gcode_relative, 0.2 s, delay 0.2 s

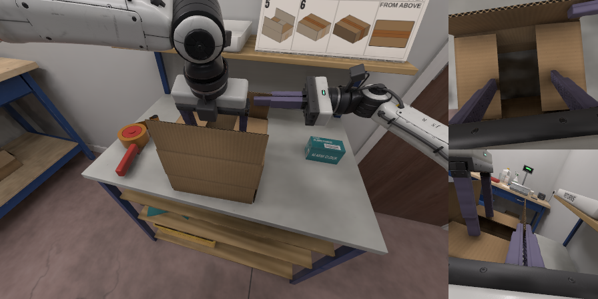R 571 -66 1060, 16 98 -10, 97 -13 22, 3. L 487 37 1007, 34 -5 -94, -12 -99 0, 108. Base. Head 3 46. Camera 150 5 1295, 70 4 -72, 5 -100 0

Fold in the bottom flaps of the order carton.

T1 G91 G1 X-0.7 Y-0.3 Z0.1 A-0.1 B-0.2 C0.0 S0.0
T2 G91 G1 X0.0 Y0.0 Z0.0 A0.0 B0.0 C0.0 S108.0
